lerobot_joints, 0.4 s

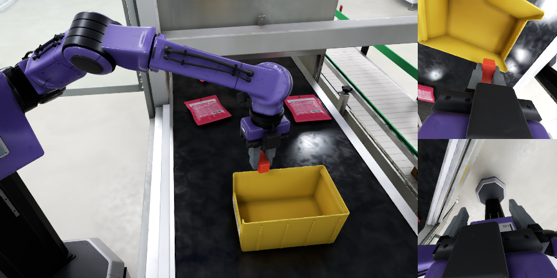R joints 142 18 81 93 100 118 -146, 359 5 385, 0 0 -100, 0 -100 0, 94. L joints 124 3 -39 61 56 -86 -47, 591 468 172, 0 1 -100, -57 -82 -1, 25. Torso joints 678. Camera 824 8 675, -49 58 -65, 77 63 -3
{"right_j1.pos": 142.2, "right_j2.pos": 17.7, "right_j3.pos": 81.2, "right_j4.pos": 92.8, "right_j5.pos": 99.8, "right_j6.pos": 118.3, "right_j7.pos": -146.1, "right_grip.pos": 100, "left_j1.pos": 124.3, "left_j2.pos": 3.1, "left_j3.pos": -39.2, "left_j4.pos": 60.6, "left_j5.pos": 56.0, "left_j6.pos": -85.8, "left_j7.pos": -47.1, "left_grip.pos": 27, "t1.pos": 677.6}

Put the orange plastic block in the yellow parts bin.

{"right_j1.pos": 142.2, "right_j2.pos": 17.8, "right_j3.pos": 81.2, "right_j4.pos": 92.9, "right_j5.pos": 99.8, "right_j6.pos": 118.3, "right_j7.pos": -146.1, "right_grip.pos": 100, "left_j1.pos": 120.3, "left_j2.pos": 3.0, "left_j3.pos": -36.1, "left_j4.pos": 52.9, "left_j5.pos": 56.1, "left_j6.pos": -88.4, "left_j7.pos": -43.6, "left_grip.pos": 0, "t1.pos": 677.6}
